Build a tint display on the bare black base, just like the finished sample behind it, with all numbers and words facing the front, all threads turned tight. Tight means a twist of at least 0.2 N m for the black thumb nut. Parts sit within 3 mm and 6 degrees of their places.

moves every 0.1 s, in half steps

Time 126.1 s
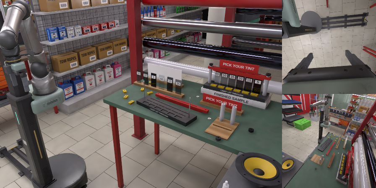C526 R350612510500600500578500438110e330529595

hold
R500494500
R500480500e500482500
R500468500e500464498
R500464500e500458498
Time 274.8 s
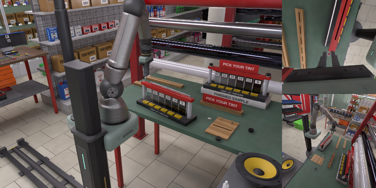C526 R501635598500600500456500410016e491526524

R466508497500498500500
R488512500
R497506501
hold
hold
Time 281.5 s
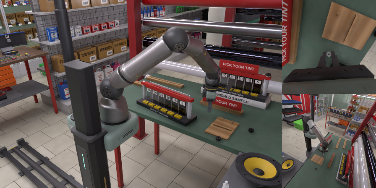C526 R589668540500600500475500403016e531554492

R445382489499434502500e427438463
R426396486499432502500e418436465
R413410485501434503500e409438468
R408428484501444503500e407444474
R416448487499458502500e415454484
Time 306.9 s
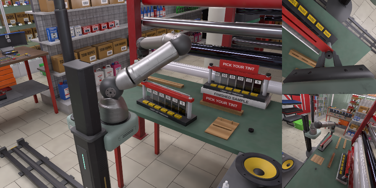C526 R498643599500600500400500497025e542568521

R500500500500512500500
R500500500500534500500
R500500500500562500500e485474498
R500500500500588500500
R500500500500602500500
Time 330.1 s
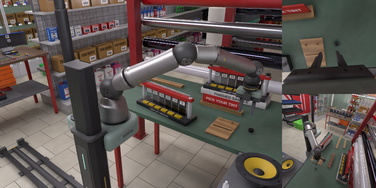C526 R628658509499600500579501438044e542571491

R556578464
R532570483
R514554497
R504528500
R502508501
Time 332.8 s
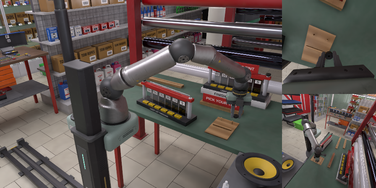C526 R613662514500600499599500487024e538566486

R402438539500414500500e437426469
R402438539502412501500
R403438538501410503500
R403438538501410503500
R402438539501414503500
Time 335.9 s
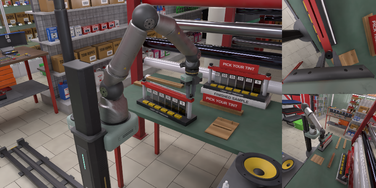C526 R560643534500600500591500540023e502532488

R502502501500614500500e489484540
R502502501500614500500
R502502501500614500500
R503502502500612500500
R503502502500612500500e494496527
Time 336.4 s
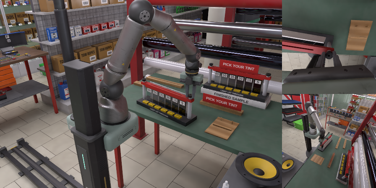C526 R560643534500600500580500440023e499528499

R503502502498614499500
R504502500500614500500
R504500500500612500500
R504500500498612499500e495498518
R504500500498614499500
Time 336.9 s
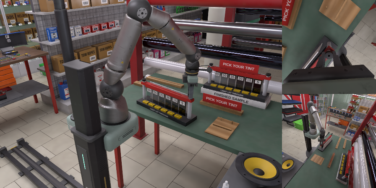C526 R560643534499600500497500400023e496527505

R503500499500614500500
R504500498500614500500
R504500498498614499500
R504500498498614499500
R501500498500612500500e498498511
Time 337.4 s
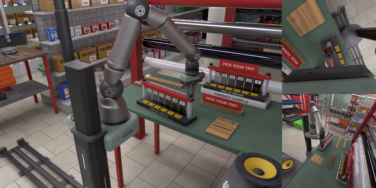C526 R560643535500600501407500464023e495526511

R501500498500612500500
R501500498500614500500
R501500498499610502500
R501500498499590502500
R501500498500564500500
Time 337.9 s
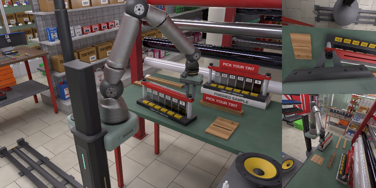C526 R560643534500600500416500555023e494526514

R501500498500534500500
hold
hold
R501500498500500500513
hold
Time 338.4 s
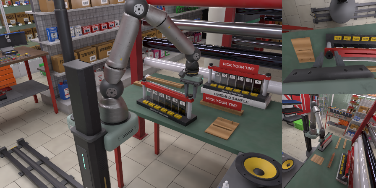C526 R560643534500600500422500563036e493526515

hold
hold
R499500502500496500500
R499500502500476500500
R500500500500452500500
R500500500500424500500
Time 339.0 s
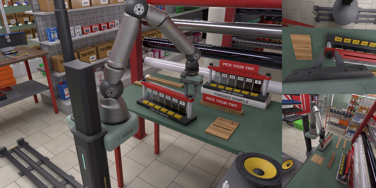C526 R560643534500600500412500548036e494526514

R500500500500402500500e507502481
R500500500500394500500
R501500498500392500500
R500500500500392500500
R500500500500392500500
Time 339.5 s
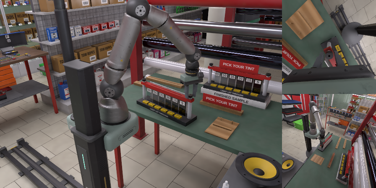C526 R560643534500600500412500453036e495526510

R500500500500392500500
R499500502500392500500e507504478
R500500500500392500500
R501500498499392502500
R500500500499392502500
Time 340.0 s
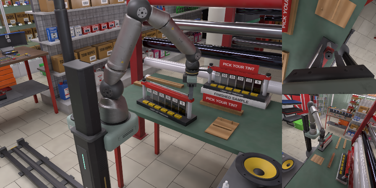C526 R560643534500600500494500400036e497527505

R500500500500392500500
R500500500502392501500e508506472
R500500500500392500500
R501502498500392500500
R499500502500392500500e509508470
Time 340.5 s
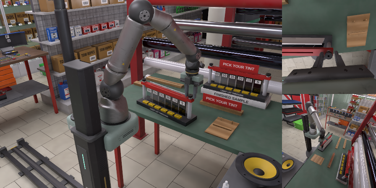C526 R560643534500600499582500443036e499528499

R500500500500392500500
R500500500500392500500
R499500502500392500500
R500500500500392500500e515518458
R499500497500392500500
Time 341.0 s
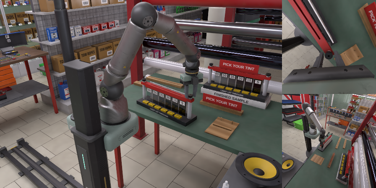C526 R560643535500600499591500541036e502532490

R501500498500392500500
R499502502500392500500
R500502500500392500500
R500500500499392502500e525536445
R500500500499396502500
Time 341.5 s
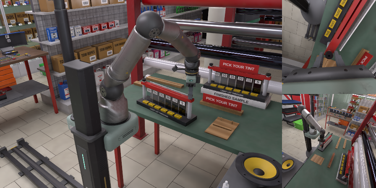C526 R560643534501600499511501599036e507539477

R501500498502414501500
R500500500502438501464
R499500502500468500500
hold
hold
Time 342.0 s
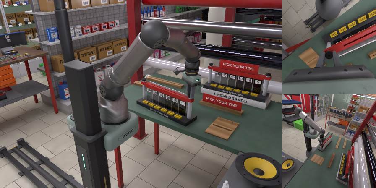C526 R560643534500600500464500593024e510545470

R500500500500504500500
R500500500500522500500
R500500500500548500500
R500500500498576499500
R500500500498598499500
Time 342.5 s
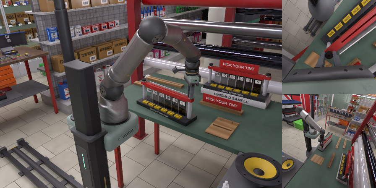C526 R560643534500600500497500600024e508540475

R500500500500606500500
R500500500500608500500e483472546
R500500500498608499500
R500500500498608499500
R500500500500608500500
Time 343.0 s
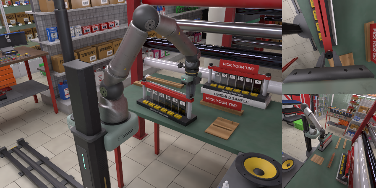C526 R560643534500600500584500554024e502532488

R500500500500608500500
R502500501500608500500e490490534
R502500501499608502500
R502500501500608500500
R502500501500608500500
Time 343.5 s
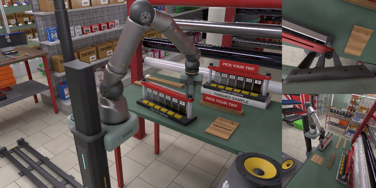C526 R560643534500600500590500456024e499529498

R502500501500608500500
R502500501500608500500e494496520
R502500501500608500500
R502500501500608500500
R502500501498608499500
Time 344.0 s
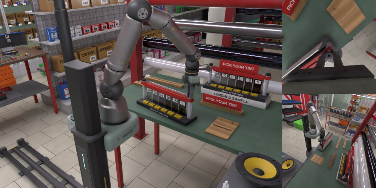C526 R560643534499600500509500400024e497527505

R503500499498608499500
R502500501500608500500
R500500500500606500500e498498511
R500500500500608500500
R500500500500608500500
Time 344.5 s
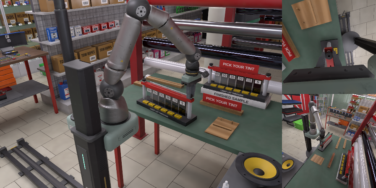C526 R560643534500600500419500441023e495526509

R502500501500608500500
R502500501500608500500
R502500501500608500500
R502500501500604500500
R502500501500586500500e498500506
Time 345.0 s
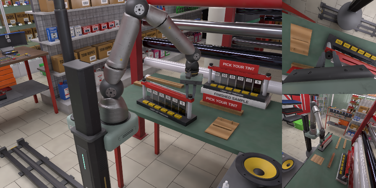C526 R560643534500600500407500537023e494526514

R502500501500562500500
R502500501500532500500
R502498501500510500500
hold
hold
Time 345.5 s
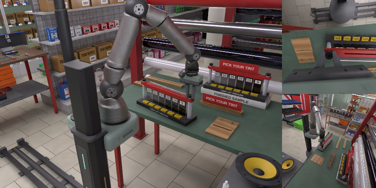C526 R560643534500600500422500563023e493526515

R502498501500498500513
hold
hold
R500502500
R500502500500488500500
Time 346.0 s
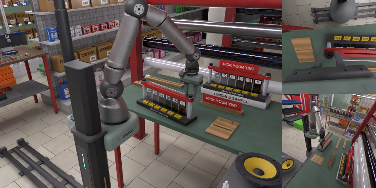C526 R560643534500600500422500563036e493526515

R500500500500466500500
R500500500500438500500
R500500500500412500500
R500500500500396500500
R500500500500392500500e507502481
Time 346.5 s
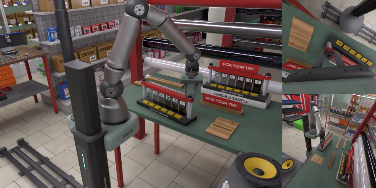C526 R560643534500600500400500503036e494526513

R500500500500392500500
R501500498500392500500
R500500500500392500500
R500500500500392500500
R498500499499392502500e507504478
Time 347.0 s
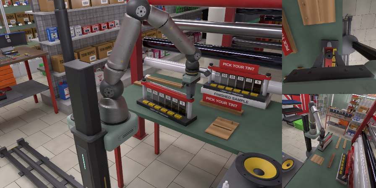C526 R560643534500600500446500416036e495526509

R498500499499392502500
R500500500500392500500
R502500501500392500500
R500500500500392500500e509506475
R500500500502392501500
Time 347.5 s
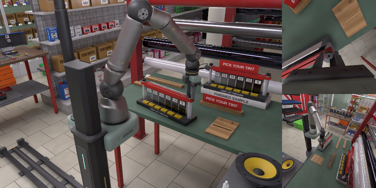C526 R560643534500600499544499410036e497528503

R500500500502392501500
R500500500500392500500
R500500500500392500500
R500502500500392500500e513510465
R501502498500392500500
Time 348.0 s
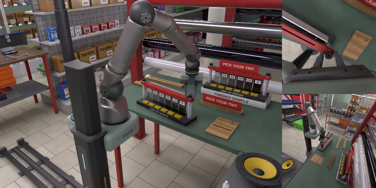C526 R560643535500600499600500491036e500530495

R499500497500392500500
R499500502500392500500e514516459
R499500502500392500500
R500500500500392500500
R500500500500392500500
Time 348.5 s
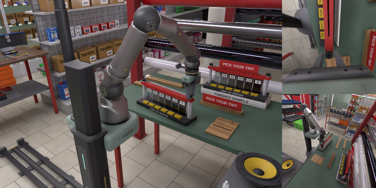C526 R560643534500600499559500581036e504534484

R500500500500392500500e523534446
R500500500502392501500
R501500498502404501500
R502500501500426500500
R500502500500454500464
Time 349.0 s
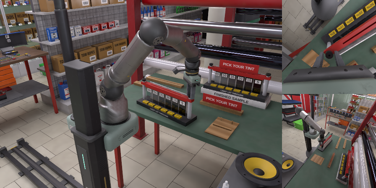C526 R560643534500600500477500597036e510543471

R500502500500480500500
hold
hold
R500500500500514500500
R500500500500536500500
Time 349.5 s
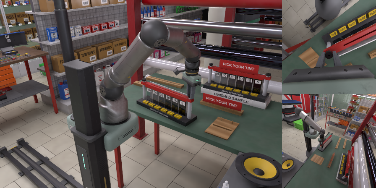C526 R560643535500600500467500594025e510544471

R500500500500562500500
R500500500500588500500
R500500500500604500500
R500500500500608500500
R500500500500608500500e482474548
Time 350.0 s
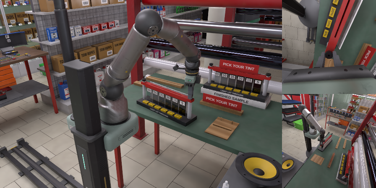C526 R560643534500600500546500589025e505535482

R500500500500608500500
R500500500498608499500
R499500502497608501500
R501500503499608502500e489488536
R501500503500608500500
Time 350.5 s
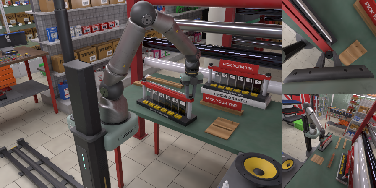C526 R560643534500600499600500506025e500530494

R502500501500608500500
R502500501500608500500
R502500501500608500500e495494523
R503500502500608500500
R503500502500608500500
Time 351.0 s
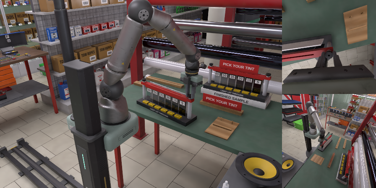C526 R560643534500600500557500418025e498528502

R503500502500608500500
R503500502500608500500
R504500500500608500500
R504500500500608500500e497498512
R503500499498606499500
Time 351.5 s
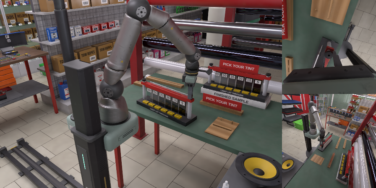C526 R560643535499600500458500409025e496527508

R503500499498608499500
R503500499500608500500
R503500499500608500500
R503500499500608500500
R501498498497608501500e499500509
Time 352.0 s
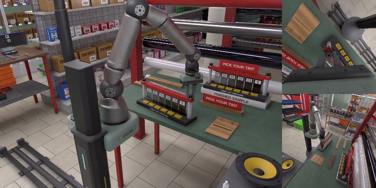C526 R560643535500600501401500488025e494526512

R501498498499608502500
R501498498500596500500
R501498498500574500500
R501498498500546500500
R501498498500520500500
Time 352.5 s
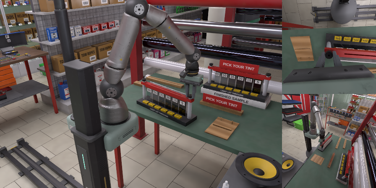C526 R560643535500600501421500561025e494526515

hold
hold
R501498498500500500512
hold
hold
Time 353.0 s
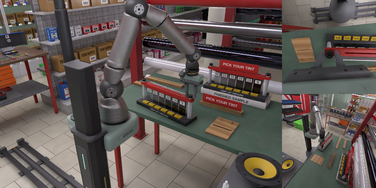C526 R560643534500600501422500563037e494526515

hold
R499502502499494502500
R498502499499476502500
R500500500500452500500
R500500500500424500500
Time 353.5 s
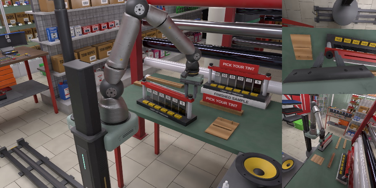C526 R560643534500600500412500547037e494526514

R500500500500404500500
R500500500500394500500
R498500499500392500500e504502479
R499500502500392500500
R500500500502392501500
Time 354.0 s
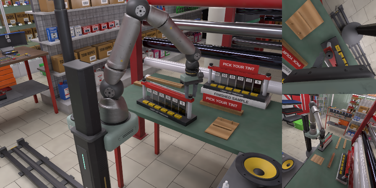C526 R560643534500600500411500454037e495526510

R500500500502392501500
R500500500500392500500
R500500500500392500500
R500500500500392500500e508504477
R500500500500392500500
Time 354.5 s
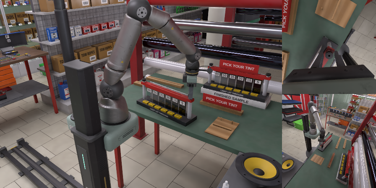C526 R560643535499600500484500401037e496527506

R500500500500392500500
R500500500500392500500
R501500498500390500500e510506473
R500500500500390500500
R500500500500392500500
